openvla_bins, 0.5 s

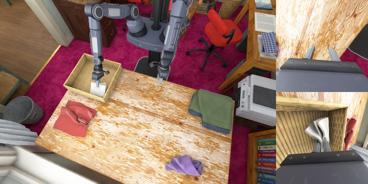R -333 -56 1133, -15 83 53, -29 48 -83, 10. L 156 -85 1012, -13 66 74, -3 -75 66, 49. Base. Camera 1837, -4 -41 -91

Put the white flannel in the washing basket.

133 118 142 114 123 132 13 128 128 128 128 128 128 114 128 128 128
